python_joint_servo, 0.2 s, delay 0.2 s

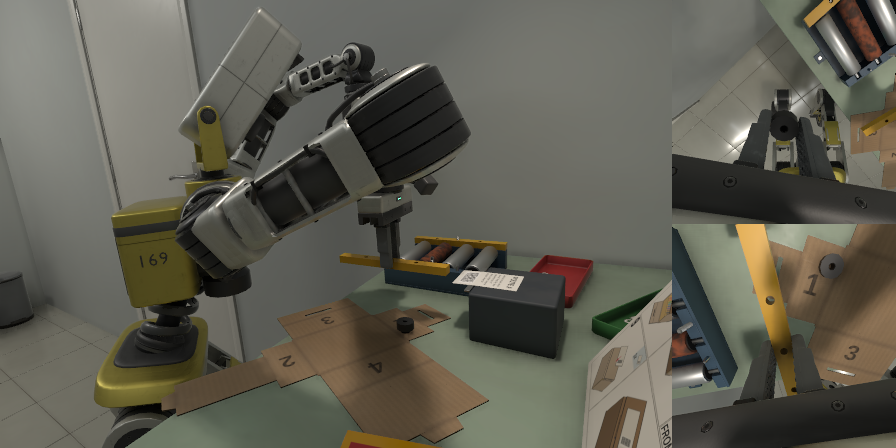R joints 124 48 -103 127 -65 87 -53, 319 -154 94, 1 0 -100, -77 -64 -1, 18. L joints 148 25 -115 87 -39 98 40, 381 111 270, 0 0 -100, -24 -97 0, 26. Torso joints 240. Base. Camera 80 -738 301, 24 95 -21, 96 -26 -9
right.servo_j([2.157, 0.833, -1.792, 2.219, -1.138, 1.517, -0.928])
right.gripper.move(0.018)
left.servo_j([2.585, 0.437, -2.012, 1.526, -0.688, 1.707, 0.700])
left.gripper.move(0.026)
torso.move(0.240)
base.move(0.000, 0.000, 0.000)

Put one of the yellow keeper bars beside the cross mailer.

right.servo_j([2.040, 0.870, -1.903, 2.350, -1.334, 1.391, -0.851])
right.gripper.move(0.012)
left.servo_j([2.586, 0.437, -2.012, 1.528, -0.689, 1.706, 0.701])
left.gripper.move(0.022)
